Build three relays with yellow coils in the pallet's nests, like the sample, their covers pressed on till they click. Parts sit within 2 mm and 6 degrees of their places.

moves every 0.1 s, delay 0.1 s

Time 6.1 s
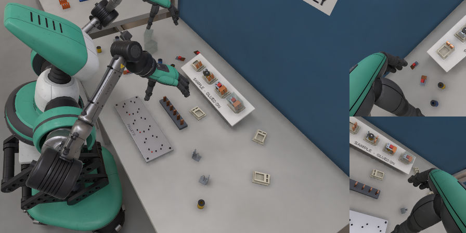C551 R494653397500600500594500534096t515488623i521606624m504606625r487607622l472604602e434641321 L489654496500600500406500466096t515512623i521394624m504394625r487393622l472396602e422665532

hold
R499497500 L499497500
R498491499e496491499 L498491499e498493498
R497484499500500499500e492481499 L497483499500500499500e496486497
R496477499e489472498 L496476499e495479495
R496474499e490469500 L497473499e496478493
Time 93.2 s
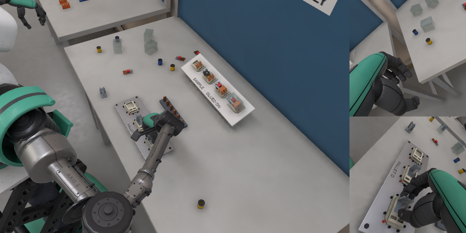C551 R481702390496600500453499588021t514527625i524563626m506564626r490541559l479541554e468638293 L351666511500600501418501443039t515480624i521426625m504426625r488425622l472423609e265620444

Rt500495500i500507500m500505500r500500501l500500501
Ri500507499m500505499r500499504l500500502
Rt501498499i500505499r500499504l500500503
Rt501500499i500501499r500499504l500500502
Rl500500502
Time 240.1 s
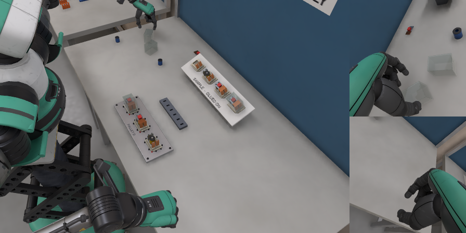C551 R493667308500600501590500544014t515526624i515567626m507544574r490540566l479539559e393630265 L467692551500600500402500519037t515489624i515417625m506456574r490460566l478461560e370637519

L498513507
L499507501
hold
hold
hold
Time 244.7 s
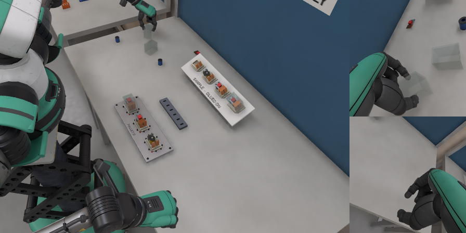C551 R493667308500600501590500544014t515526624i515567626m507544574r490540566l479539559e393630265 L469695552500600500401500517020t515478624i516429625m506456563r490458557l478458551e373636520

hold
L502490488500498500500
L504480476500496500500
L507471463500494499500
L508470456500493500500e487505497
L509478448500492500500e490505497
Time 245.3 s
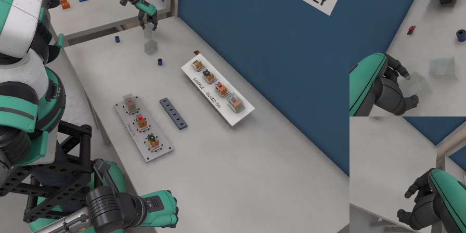C551 R493667308500600501590500544014t515526624i515567626m507544574r490540566l479539559e393630265 L471687541501600500401501511020t514478624i516429625m506455563r490458556l478458551e367637519

L509489444500492500500e493505498
L508496443500492500500e496502499
L506498443499492500500
L505497442499491500500
L504498441499491500500
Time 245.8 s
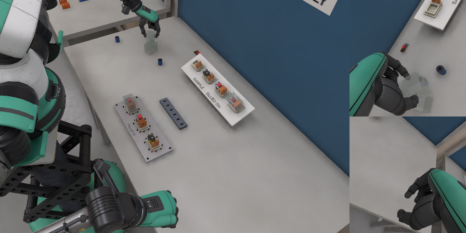C551 R493667308500600500590500544014t515526624i515567626m507544574r490540566l479539559e393630265 L475682513501600501400501497020t514478624i516429625m506455563r490458556l478458551e366638519

L503498441500491500500t504472491r499499499
L501498441500492500500
L500497441499492500500
L499496441499492500500
L500496442500491500500
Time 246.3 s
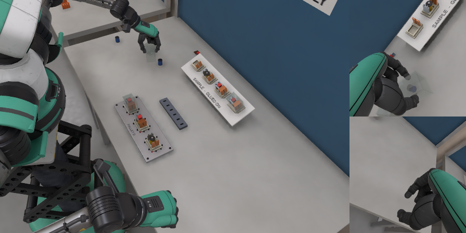C551 R493667308500600500590500544014t515526624i515567626m507544574r490540566l479539559e393630265 L476681484501600501402501482020t515478624i516429625m506455563r489457556l478458551e377633520

Re500501500 L502497442500491500500e551477497
L502498442500491501500e557472492
L500497443500492500500
L498497444499492500500
L497497445499492500500
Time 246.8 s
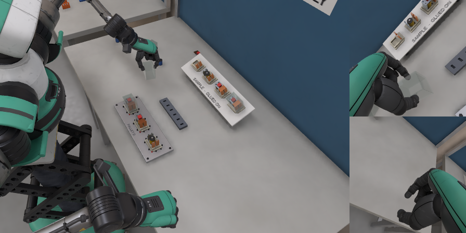C551 R493668308500600500590500544014t515526624i515567626m507544574r490540566l479539559e393631265 L476679452501600501406501466020t515478624i516429625m506455563r489457556l478458551e405622515

L496497444500492500500e561477463
L495497442500492500500
L494495442500492500500
L492495443500492501500
L492496444500492500500e543489443
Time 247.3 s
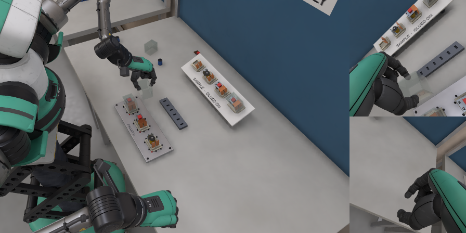C551 R493668308500600500590500544014t515526624i515567626m507544574r490540566l479539559e393631265 L474678426501600501411501454020t515478624i516429625m506455563r489457556l478458551e433613493

L492500447500493500500
L495508463500495500500
L497515482
L499517497
L499513501
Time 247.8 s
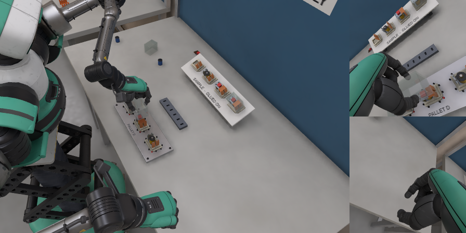C551 R493668307500600501590500544014t515526624i515567626m507544574r490540566l479539559e393631265 L471681408500600502416501446020t515478624i516429625m506455563r489457556l478458551e445614476

L500507501
hold
hold
hold
hold
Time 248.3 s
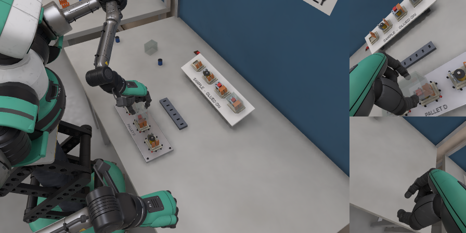C551 R493667308500600501590500544014t515526624i515567626m507544574r490540566l479539559e393631265 L471684408500600502415501447020t515478624i516429625m506455563r489457556l478458551e445615476

hold
hold
L499500501
hold
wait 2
L501504501
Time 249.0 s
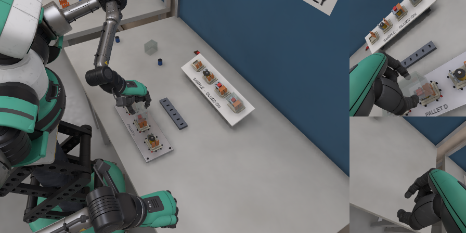C551 R493667308500600501590500544014t515526624i515567626m507544574r490540566l479539559e393631265 L471684408500600502415501447020t515478624i516429625m506455563r489457556l478458551e445615476

L502509501500501501500
L502515501
L501518501
L500519500
L499517500
